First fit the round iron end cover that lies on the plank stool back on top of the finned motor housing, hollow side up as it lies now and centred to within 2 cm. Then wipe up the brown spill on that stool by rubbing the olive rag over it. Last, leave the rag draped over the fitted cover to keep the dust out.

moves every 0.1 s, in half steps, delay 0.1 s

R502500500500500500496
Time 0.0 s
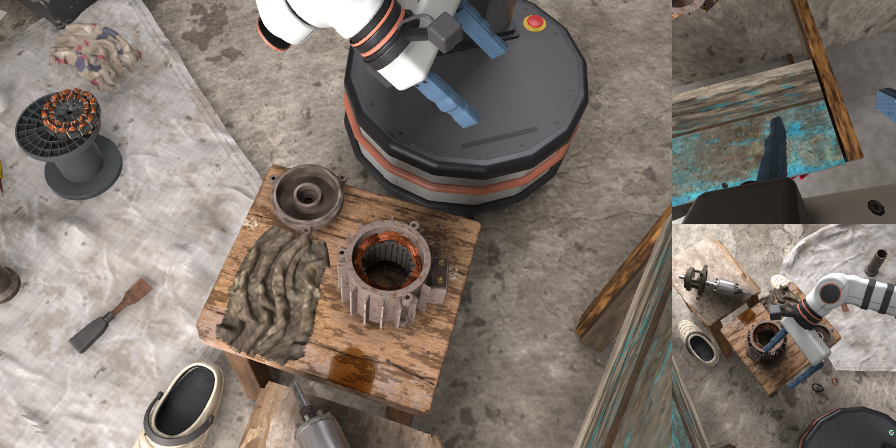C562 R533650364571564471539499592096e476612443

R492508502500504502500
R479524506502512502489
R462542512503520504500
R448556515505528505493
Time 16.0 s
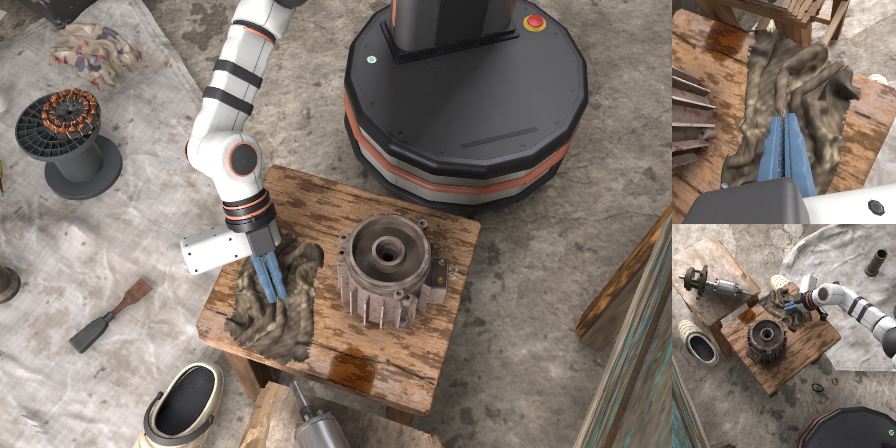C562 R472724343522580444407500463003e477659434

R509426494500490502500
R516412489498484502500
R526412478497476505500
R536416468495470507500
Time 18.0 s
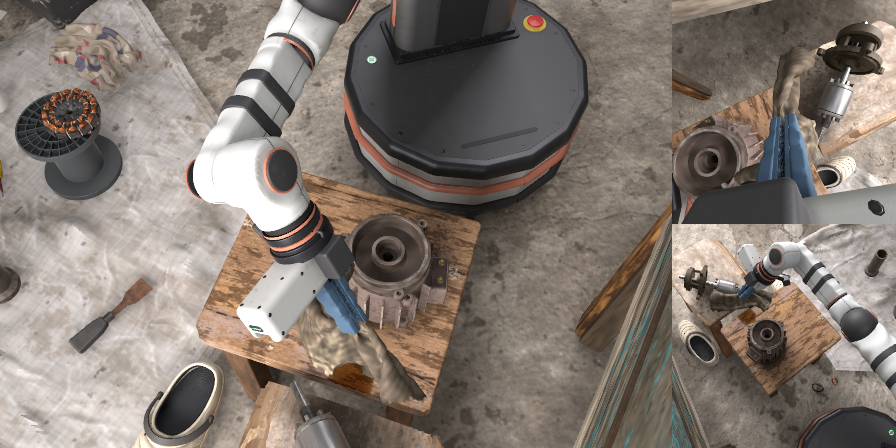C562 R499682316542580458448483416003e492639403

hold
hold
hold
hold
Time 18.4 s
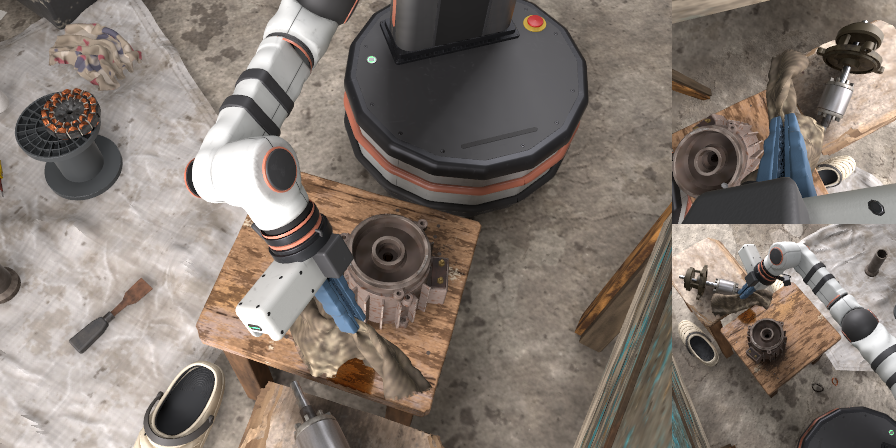C562 R499682316542580458448483416003e492640404

hold
R502504502e502506498
R502516502e502516498
R500528502e500528498
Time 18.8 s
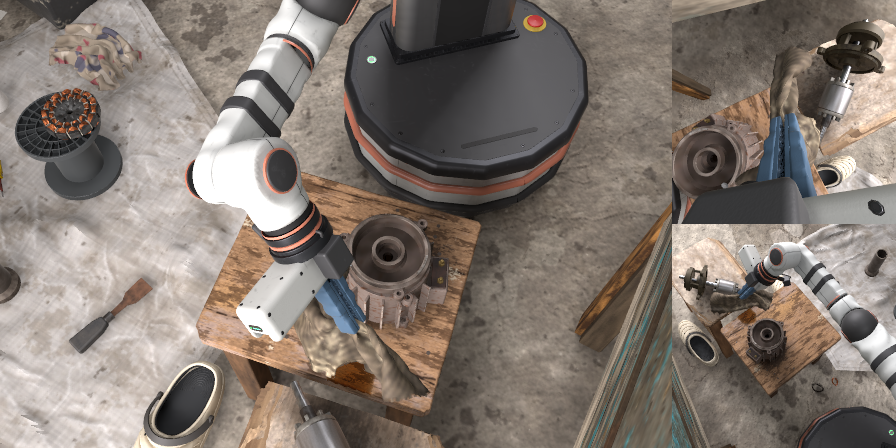C562 R499684316542581458448483416003e492641403

R500538502e500536500
R500546502e502538500
R502542502e502536498
R502536502e500536498
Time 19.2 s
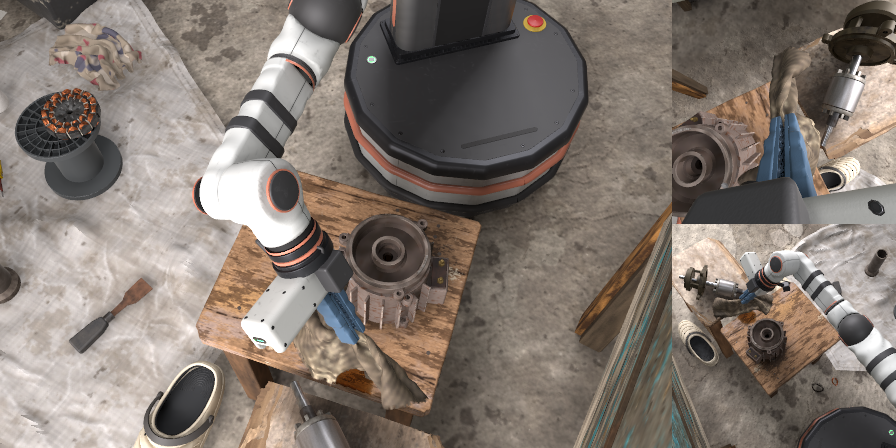C562 R499694316542580458448484416003e492649403

R500532502e500536500
R500534502e500536500
R500534502e500536500
R502534502e500536500
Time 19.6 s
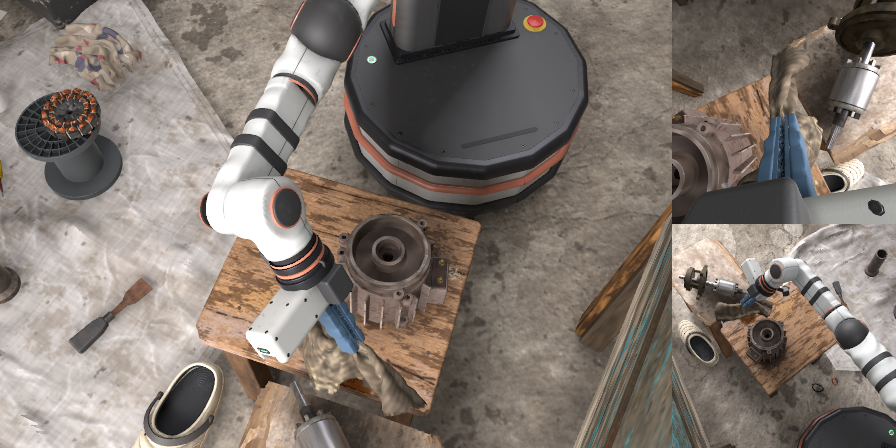C562 R499702316542580458448483416003e492658403

R500536502e500536500
R500536502e500538500
R500538502e500540500
R500538502e500540500
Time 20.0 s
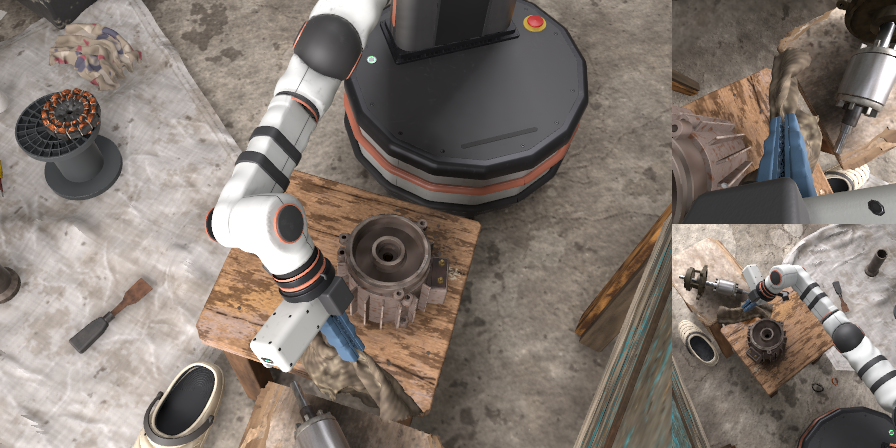C562 R499710316542580458448483416003e492666403

R502538502e500540500
R502536502e500538500
R500536502e500536500
R500536502e500538500
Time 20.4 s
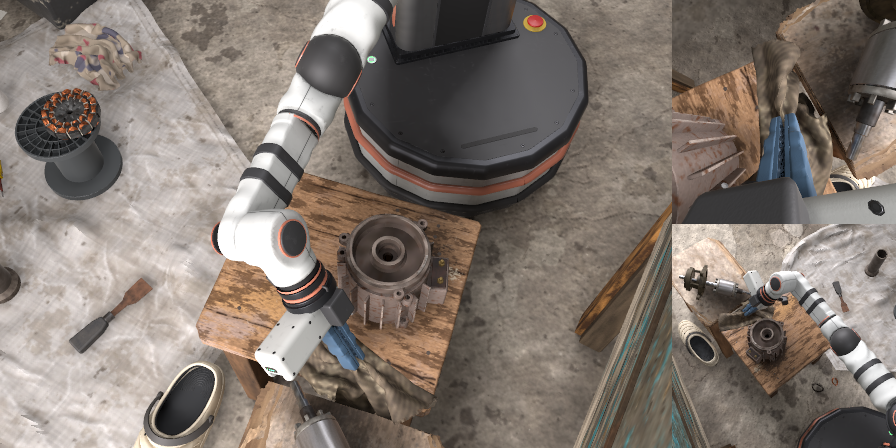C562 R499719316542580458448483416003e492675403

R500530502e498538500
R500520502e498532500
R500508502e500516500
hold
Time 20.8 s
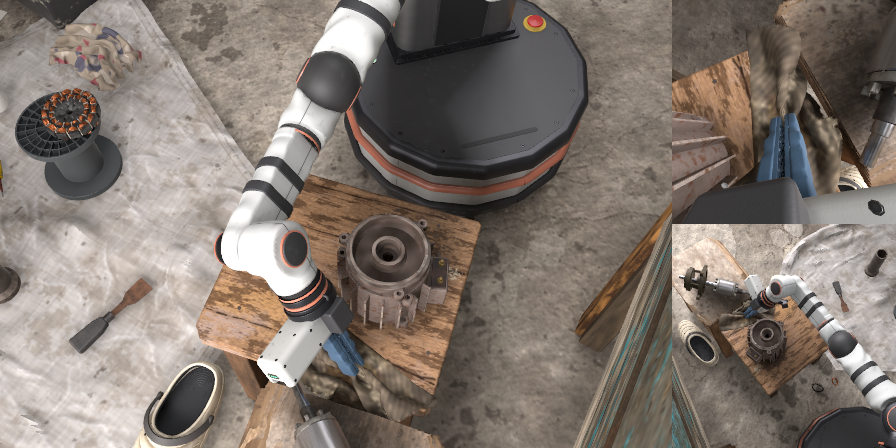C562 R499724316542580458448483416003e492682403

hold
hold
hold
R497502495498502502500
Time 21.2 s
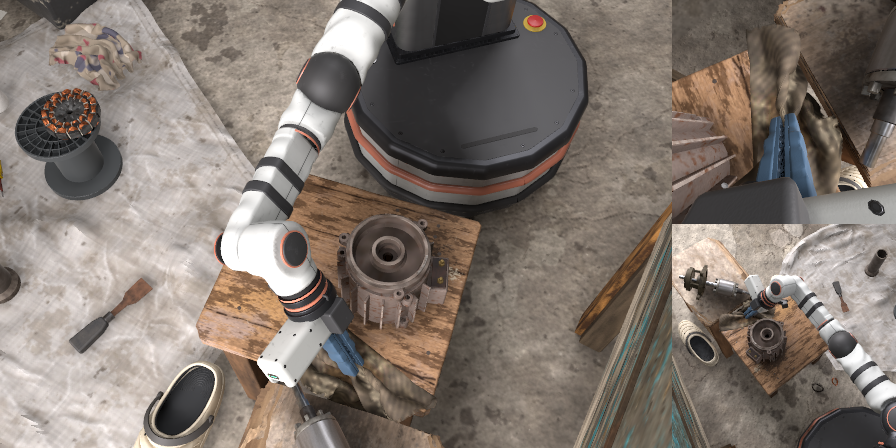C562 R499724316542580458448483416003e492681403

R494504489495504505500
R510502490496502503500
R526500497502498498500
R523500514505494495500
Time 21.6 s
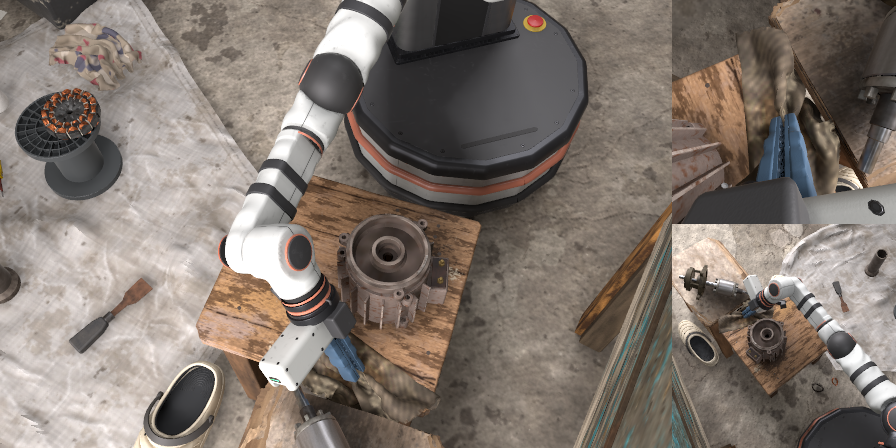C562 R501725314541580457448482417003e493681402

R506498529507492494500
R482500530507496494500
R466498521504500497500
R465498497495506505500
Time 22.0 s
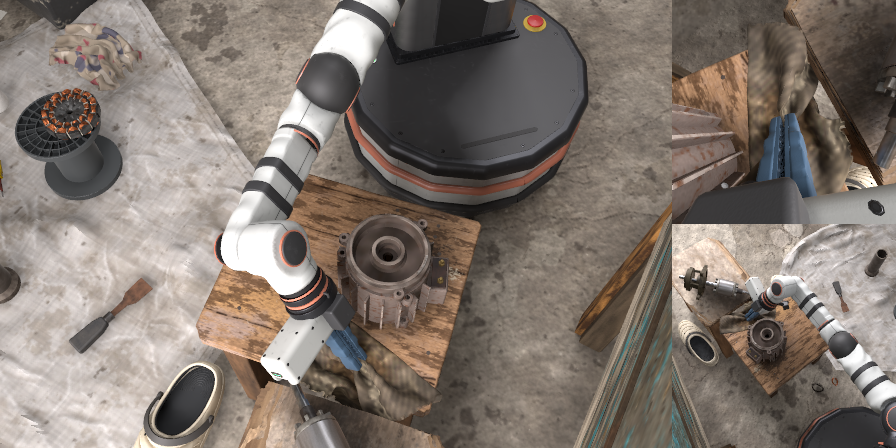C562 R498725319545581461449487415003e490682404

R476498472488510511500
R509498463489506508500
R539498472
R548498494502496500500
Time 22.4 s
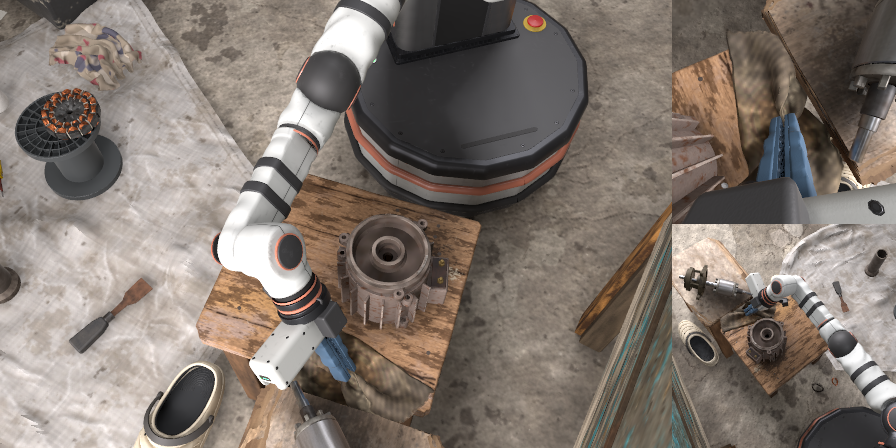C562 R499725313539580455447480418003e493680402

R538498517507492494500
R512500536510490490500
R485498546512492489500
R460498533505498495500
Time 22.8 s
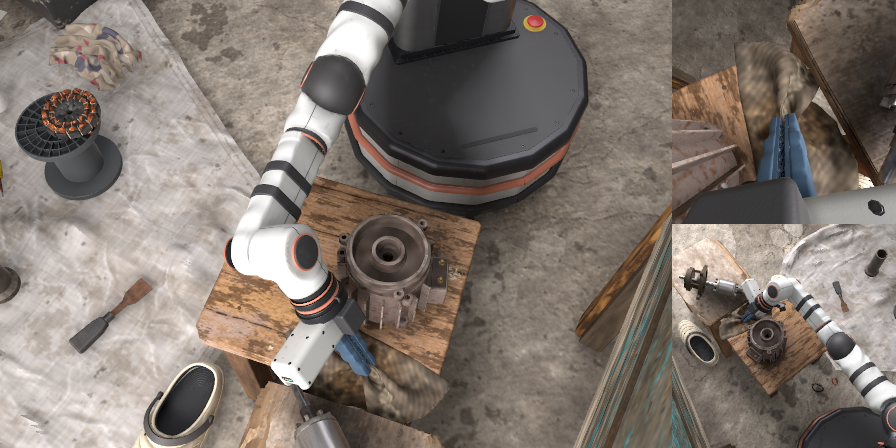C562 R501725319546581463450488414003e492683404

R449498509496504503500
R457498478490510510500
R477496456485514515500
R515496456488508511500
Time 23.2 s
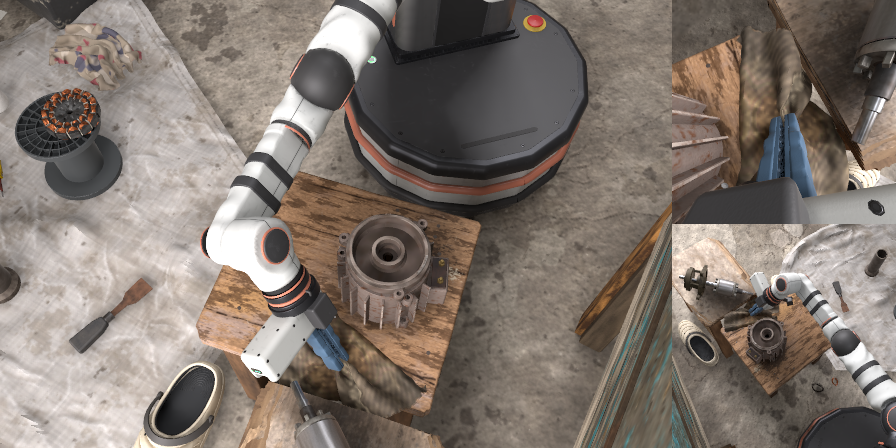C562 R493725315539580455446480418003e490680404

R547498470
R559498488500498500500
R553498508505494495500
R529500533512488489500
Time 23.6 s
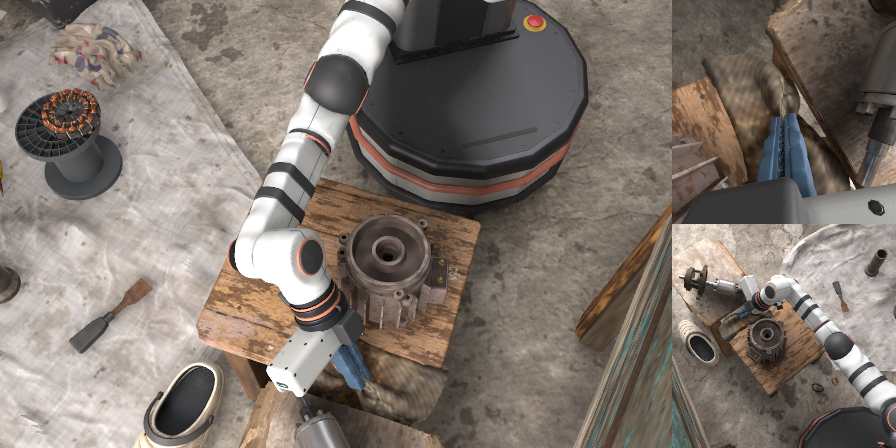C562 R504725312539580455447480417003e495682402

R503500553516486487500
R476498552512490489500
R457500539507496494500
R446498515498504500500
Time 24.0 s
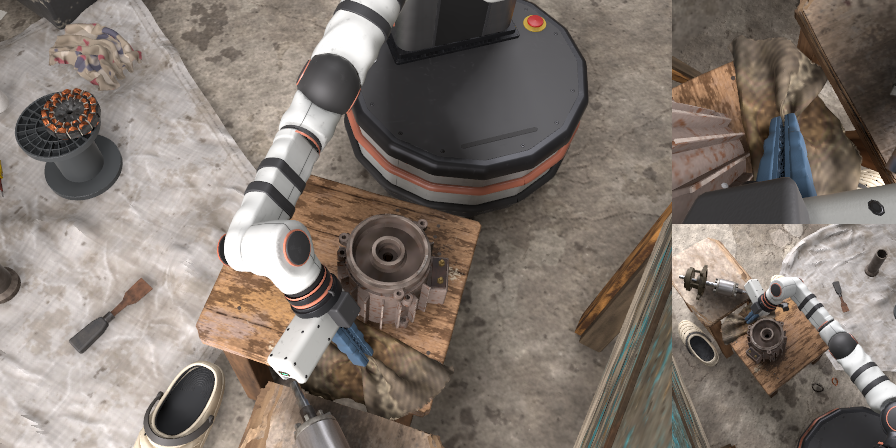C562 R499725322548581465452491413003e490683405

R445496489491510508500
R460498463484514513500
R485496448483514516500
R519496455488508511500
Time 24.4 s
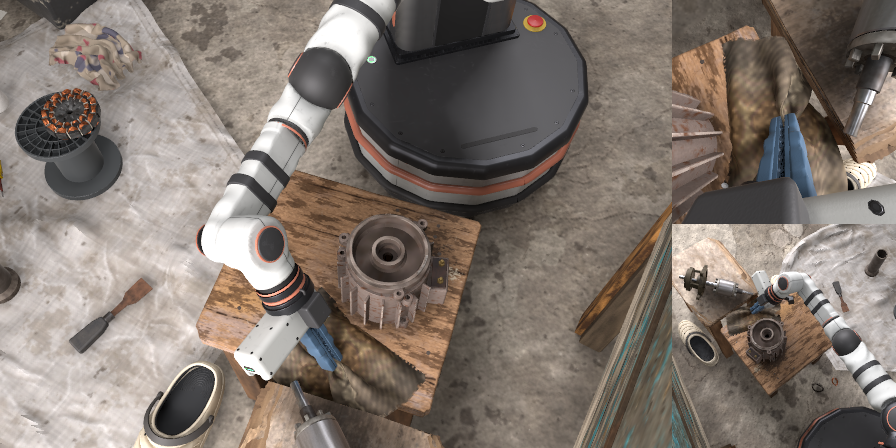C562 R491725315538580454446479419003e490680404

R549496470
R563498479498498502500
R561498489502496498500
R543498520508492490500
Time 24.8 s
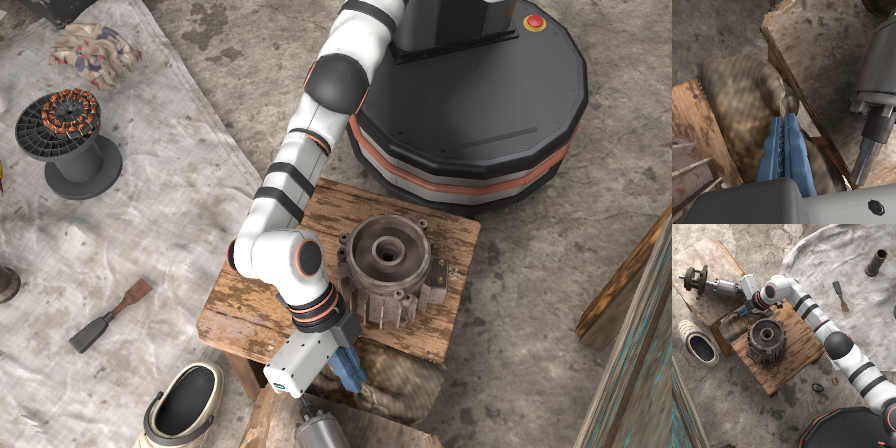C562 R503725310537580453446477419003e496680401

R520500549516486487500
R494500560518486486500
R471500557514490489500
R452498536505496495500
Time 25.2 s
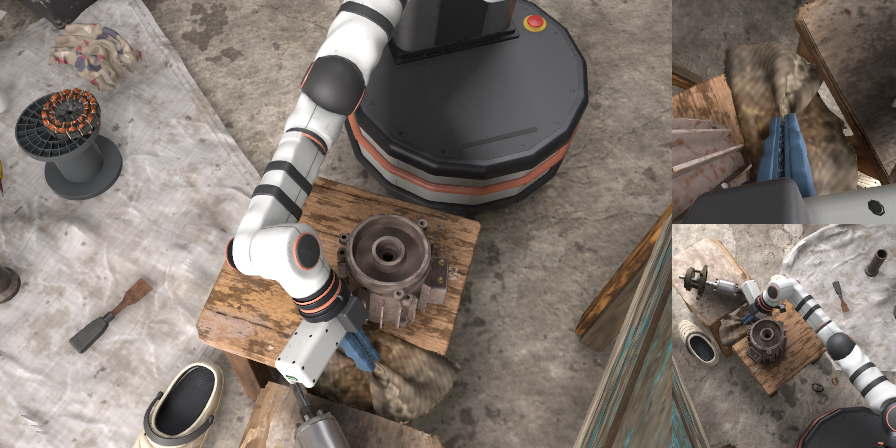C562 R504725319547581464451489413003e493683403

R442498514498504500500
R453498489493508507500
R472498473488510511500
R512498471491506508500
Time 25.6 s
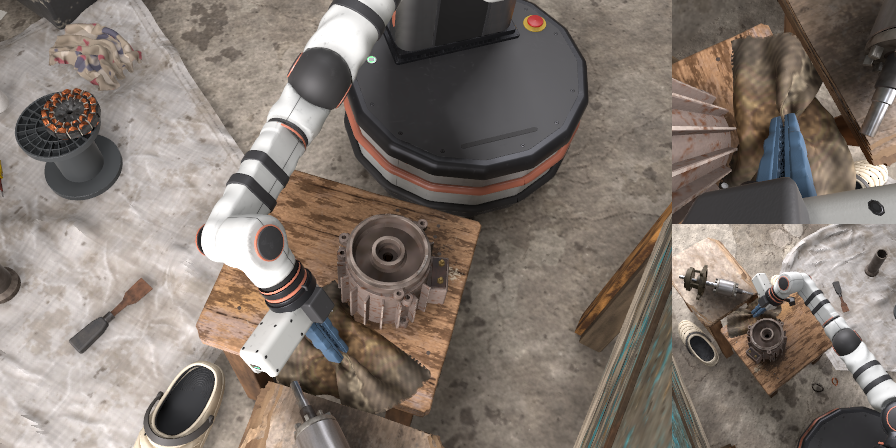C562 R493725319543580459448485416003e489681405

R544498477
R536498488
R514498499
hold
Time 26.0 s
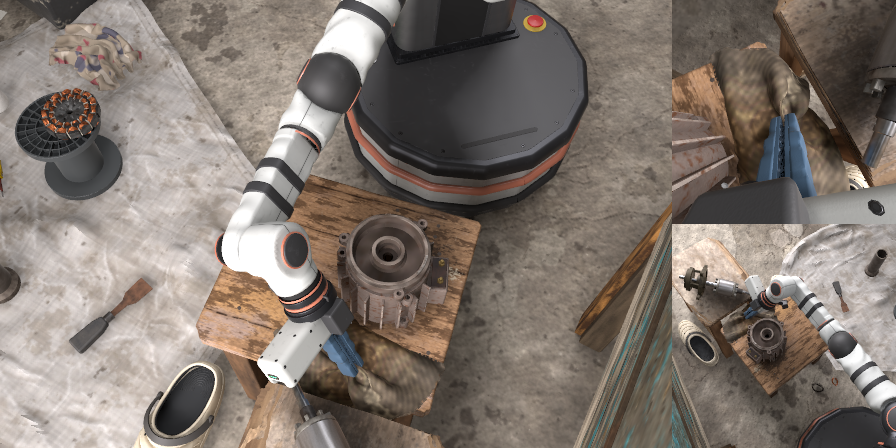C562 R499725316542581458448483416003e492682404

R500498502500498500500
hold
hold
hold
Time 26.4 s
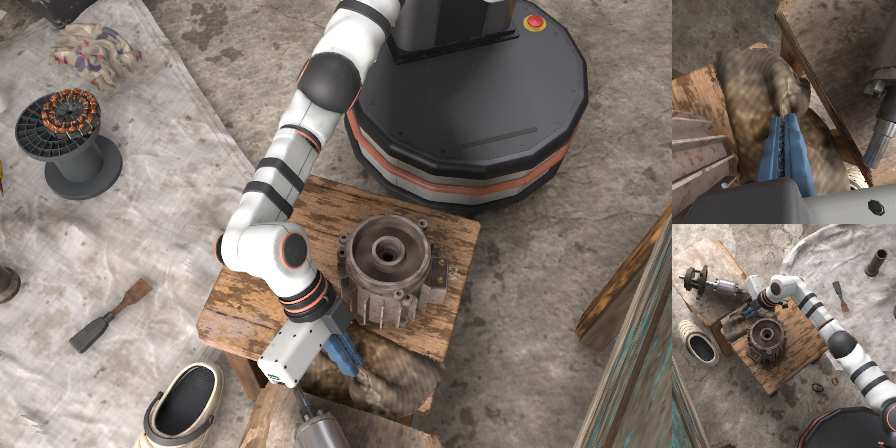C562 R499725316542581458448483416003e492681403

hold
hold
hold
hold
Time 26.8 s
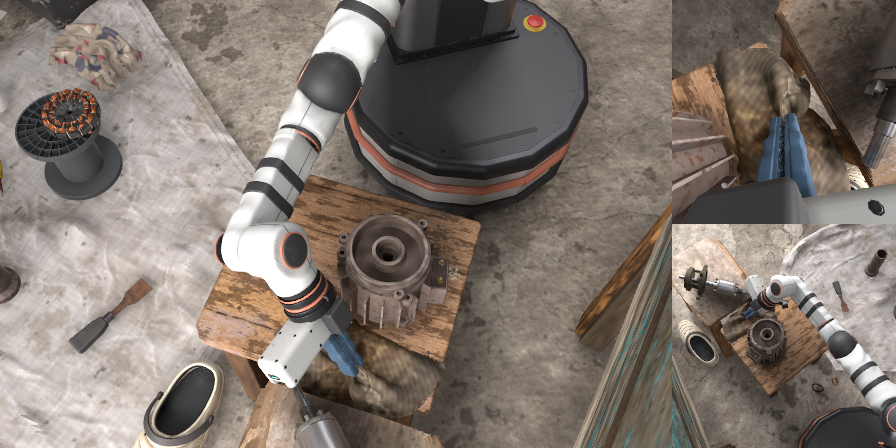C562 R499725316542581458448483416003e492681403

hold
hold
hold
hold
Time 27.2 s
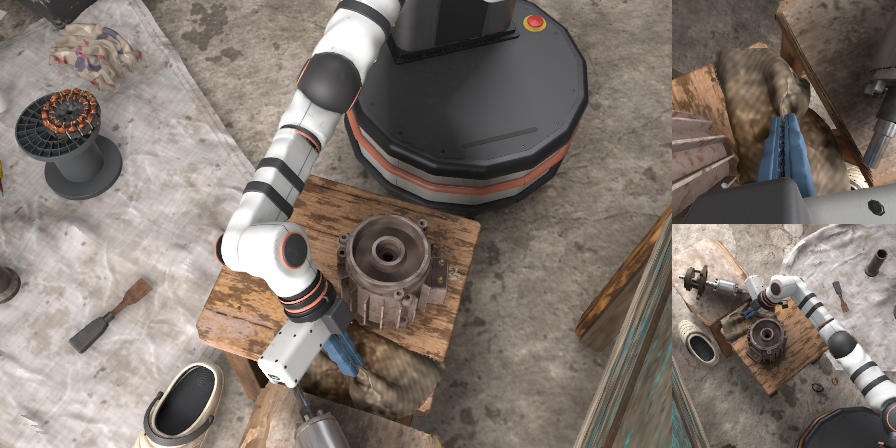C562 R499725316542581458448483416003e492681403

hold
hold
hold
hold
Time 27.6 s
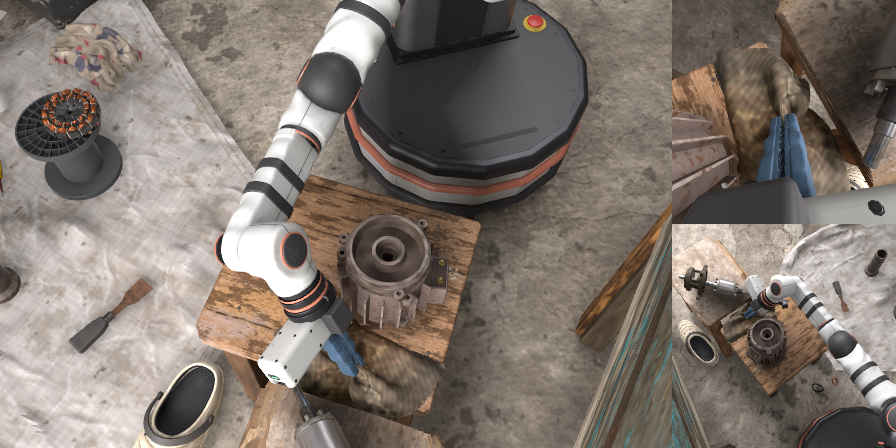C562 R499725316542581458448483416003e492681403

R500472502
R501442504500502498500
R501416506
R502402508502502498500
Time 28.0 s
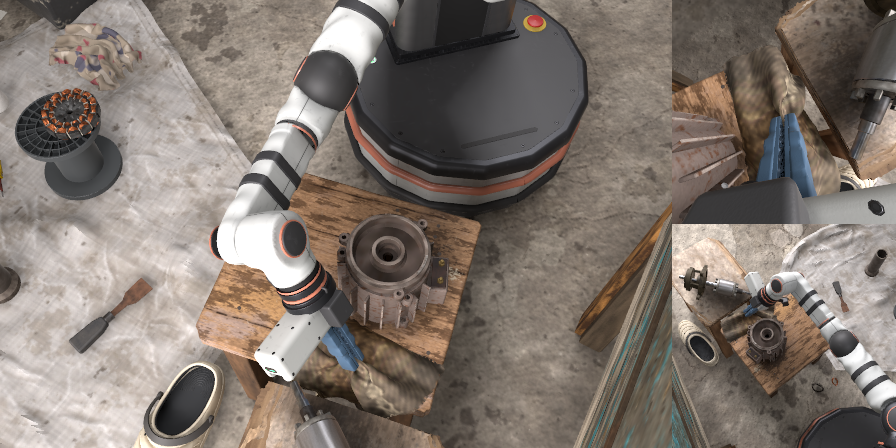C562 R499714317542580458447484417003e490680404

R504396518503504495500
R506396527503504495500
R512402540503506493500
R514406550504508491500
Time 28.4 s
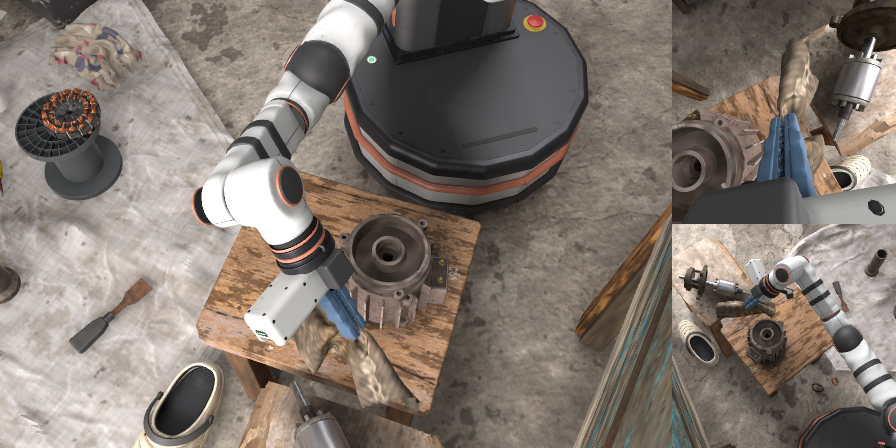C562 R500692322543579457443486419003e487676405

R518408556506508491500
R520410559506508489500
R526422568506510489500
R533436573506510489500
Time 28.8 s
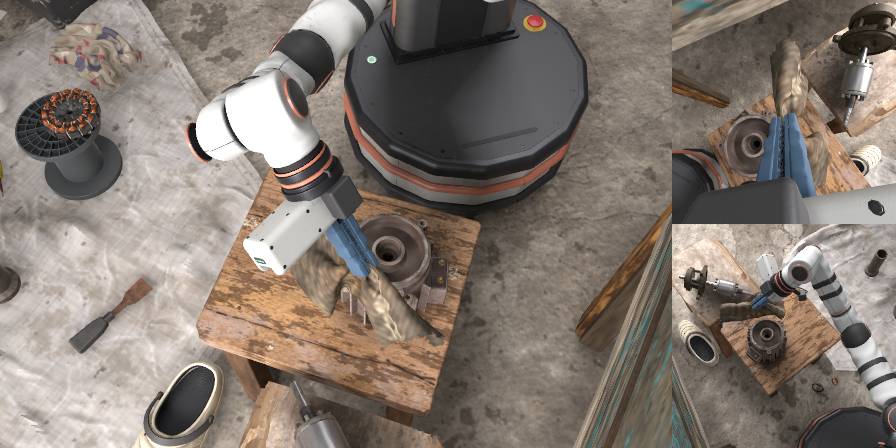C562 R504673335545578456436493424003e481674409

R533456563504508489500
R526474548504506491500
R516488527
hold
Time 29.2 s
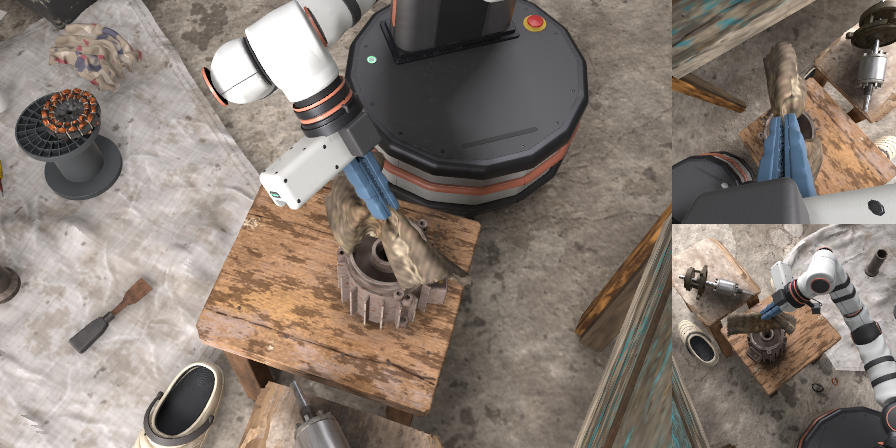C562 R509667345546576455431499427003e476674413

R502498502
hold
hold
hold
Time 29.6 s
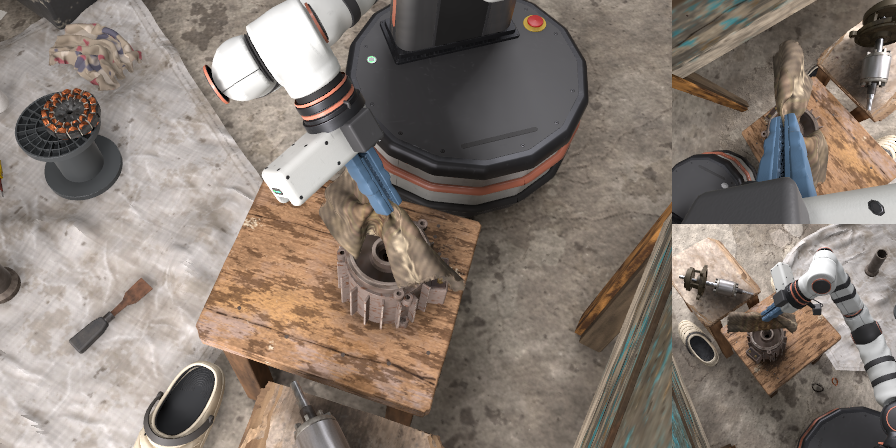C562 R510667345547576455432499427003e477674413

hold
hold
hold
hold
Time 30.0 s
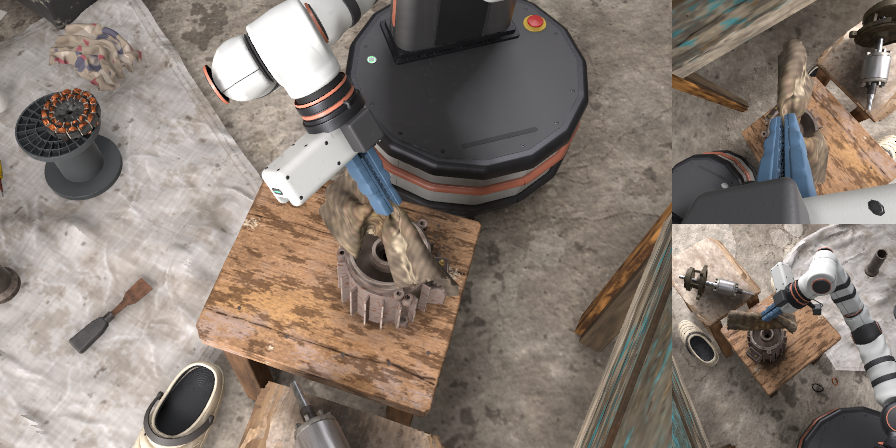C562 R510667345547576455432499427003e477674413

hold
hold
hold
hold
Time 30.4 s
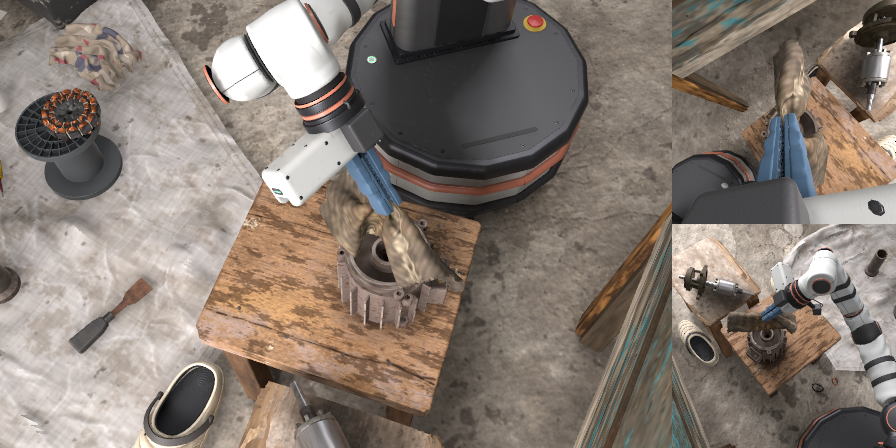C562 R510667345547576455432499427003e477674413

hold
hold
hold
hold
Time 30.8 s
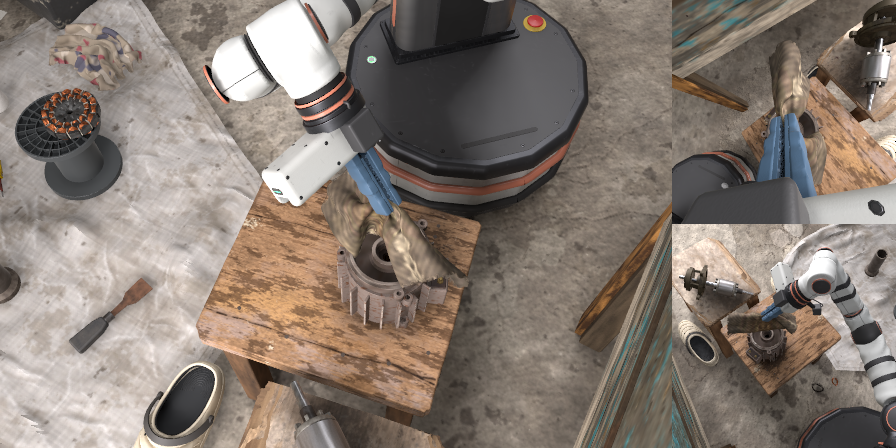C562 R510667345547576455432499427003e477674413

hold
hold
hold
hold
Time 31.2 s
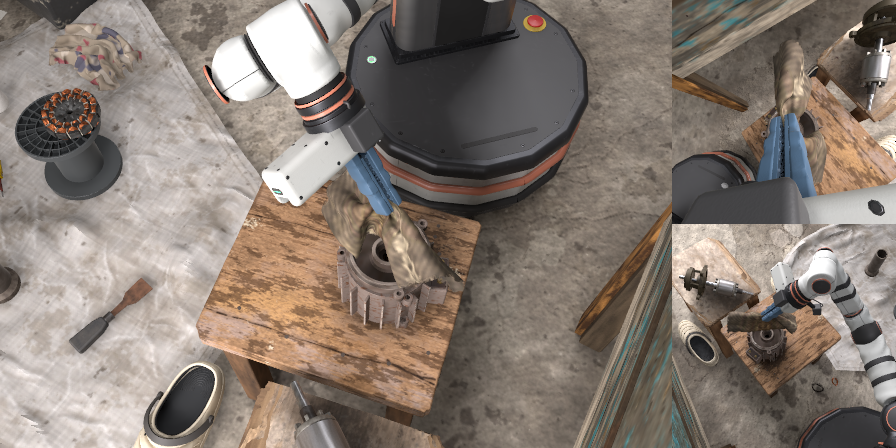C562 R510667345547576455432499427003e477674413

hold
hold
hold
hold
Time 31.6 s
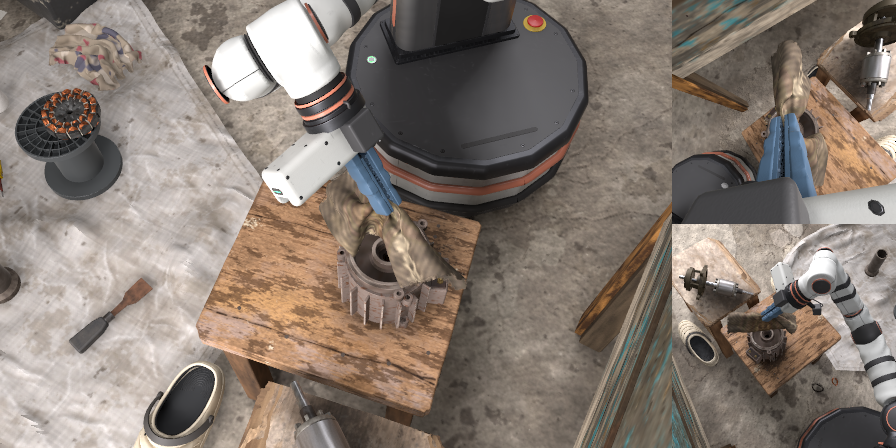C562 R510667345547576455432499427003e477674413

hold
hold
hold
hold
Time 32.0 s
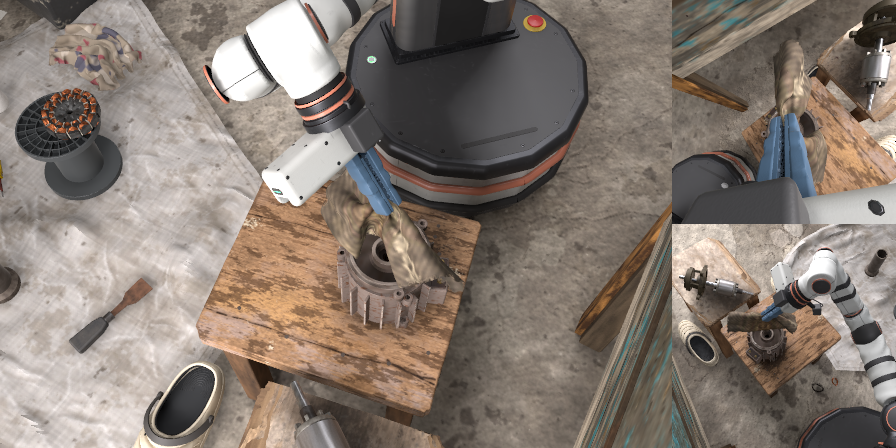C562 R510667345547576455432499427003e477674413

hold
hold
hold
hold
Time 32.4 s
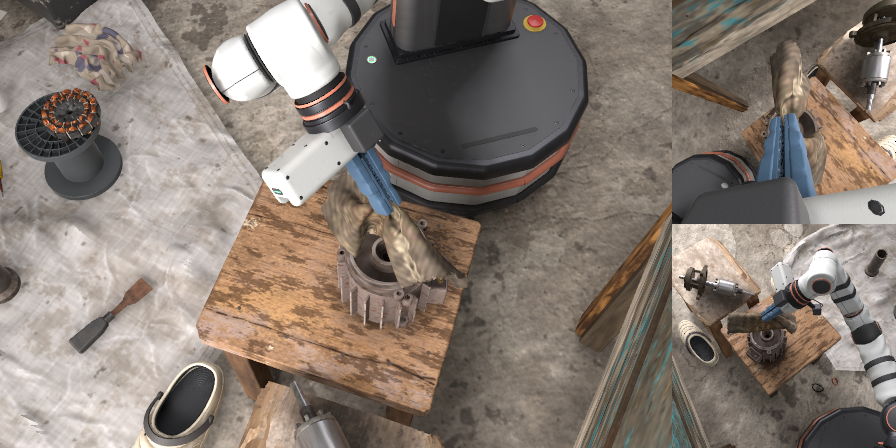C562 R510667345547576455432499427003e477674413

hold
hold
hold
hold
